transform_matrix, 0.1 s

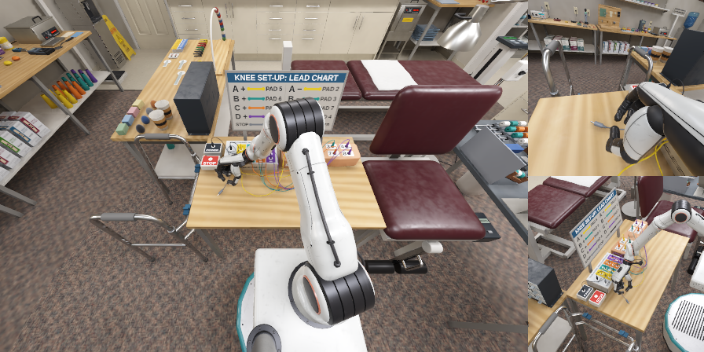R 552 351 46, -36 24 -90, 54 84 1, 3, tips 25 49 155, 26 84 156, 8 61 105, -14 57 94, -30 55 84. Base. Head 0 54. Camera 16 157 858, 58 0 -82, 0 -100 0
matrix: -0.759 0.542 -0.361 0.552 0.486 0.840 0.239 0.351 0.433 0.006 -0.901 0.046; gripper: 0.003; thumb: 0.025 0.049 0.155; index: 0.026 0.084 0.156; middle: 0.008 0.061 0.105; ring: -0.014 0.057 0.094; little: -0.030 0.055 0.084
base: 0.000 0.000 0.000
head: 0.001 0.951

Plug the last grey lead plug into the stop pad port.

matrix: -0.751 0.547 -0.370 0.552 0.486 0.837 0.250 0.351 0.447 0.008 -0.895 0.035; index: 0.025 0.084 0.156; middle: 0.008 0.062 0.105; ring: -0.015 0.057 0.094; little: -0.029 0.055 0.084
